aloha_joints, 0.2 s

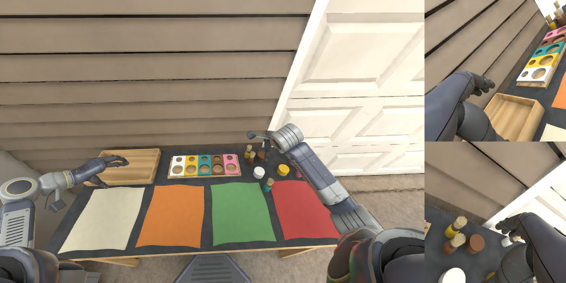R joints 53 51 -69 105 20 -89 43, 534 -270 178, 6 -7 -100, 96 -29 8, 96, tips 15 -12 123, 21 106 124, 4 106 125, -13 107 122, -28 104 102. L joints 96 43 -66 88 96 -77 -66, 442 386 153, 32 -27 -91, -69 58 -42, 96, tips 15 12 123, 21 -106 124, 4 -106 125, -13 -107 122, -28 -104 102. Torso joints 610. Base. Camera 113 -3 673, 70 -3 -72, -4 -100 0
[1.681, 0.745, -1.147, 1.530, 1.670, -1.338, -1.147, 1.00, 0.015, 0.012, 0.123, 0.021, -0.106, 0.124, 0.004, -0.106, 0.125, -0.013, -0.107, 0.122, -0.028, -0.104, 0.102, 0.934, 0.882, -1.198, 1.837, 0.353, -1.558, 0.759, 1.00, 0.015, -0.012, 0.123, 0.021, 0.106, 0.124, 0.004, 0.106, 0.125, -0.013, 0.107, 0.122, -0.028, 0.104, 0.102, 0.610, 0.000, 0.000, 0.000]

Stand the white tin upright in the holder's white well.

[1.680, 0.747, -1.147, 1.531, 1.670, -1.338, -1.145, 1.00, 0.015, 0.012, 0.123, 0.021, -0.106, 0.124, 0.004, -0.106, 0.125, -0.013, -0.107, 0.122, -0.028, -0.104, 0.102, 0.988, 0.879, -1.281, 1.845, 0.375, -1.537, 0.835, 1.00, 0.015, -0.012, 0.123, 0.021, 0.106, 0.124, 0.004, 0.106, 0.125, -0.013, 0.107, 0.122, -0.028, 0.104, 0.102, 0.609, 0.000, 0.000, 0.000]
